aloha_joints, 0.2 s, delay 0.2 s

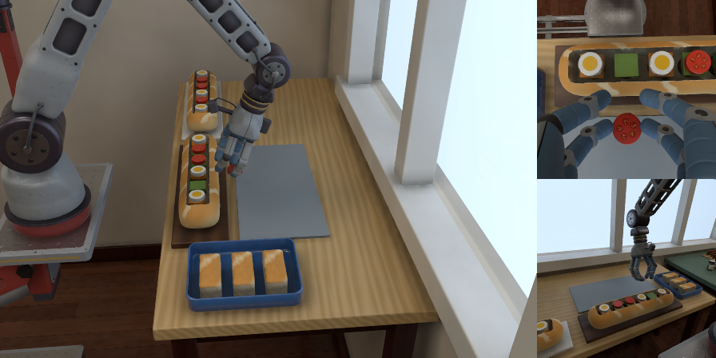R joints -8 26 115 4 62 -84, 657 72 123, -39 0 -92, 0 100 0, 29, tips 18 -23 146, 18 22 146, -18 23 146, -18 -23 146. Torso joints 427. Base. Camera 651 -1032 779, 8 84 -54, 100 -9 0
[-0.145, 0.449, 2.014, 0.070, 1.081, -1.471, 0.23, 0.018, -0.023, 0.146, 0.018, 0.022, 0.146, -0.018, 0.023, 0.146, -0.018, -0.023, 0.146, 0.427, 0.000, 0.000, 0.000]

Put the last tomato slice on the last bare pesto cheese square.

[-0.151, 0.414, 2.079, 0.074, 1.050, -1.470, 0.23, 0.018, -0.024, 0.146, 0.018, 0.022, 0.145, -0.018, 0.023, 0.146, -0.018, -0.023, 0.146, 0.427, 0.000, 0.000, 0.000]
